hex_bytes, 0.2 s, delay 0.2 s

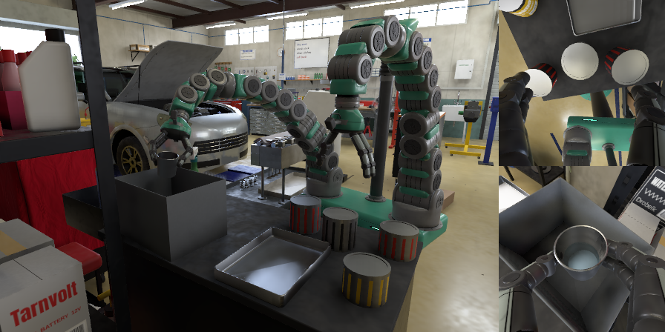R -240 213 911, -10 69 -72, -98 -17 -4, 49, tips 0 -34 145, 12 33 147, -12 32 146. L 242 203 802, 0 100 0, -65 0 76, 126, tips 0 75 145, 12 -74 147, -12 -74 147. Camera 424, 0 24 97, 100 0 0

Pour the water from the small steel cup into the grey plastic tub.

7FA81080F8027FC7ECBB2800800800800800800800800800800800800800800800000800800800800800800800800800
